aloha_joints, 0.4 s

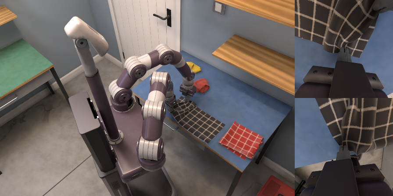R joints -54 51 20 79 -6 30 43, 344 174 788, 5 -2 -100, 27 -96 3, 2. L joints 1 42 32 79 6 29 -159, 484 188 790, -2 -6 -100, -47 88 -4, 2. Torso joints 683. Base. Camera -91 -702 2066, 21 62 -76, 91 -42 -9
[0.022, 0.725, 0.551, 1.376, 0.110, 0.507, -2.768, 0.02, -0.935, 0.888, 0.341, 1.370, -0.109, 0.522, 0.752, 0.02, 0.683, 0.000, 0.000, 0.000]

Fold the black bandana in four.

[-0.022, 0.645, 0.522, 1.405, 0.127, 0.578, -2.749, 0.03, -0.887, 0.746, 0.352, 1.484, -0.102, 0.537, 0.687, 0.00, 0.683, 0.000, 0.000, 0.000]
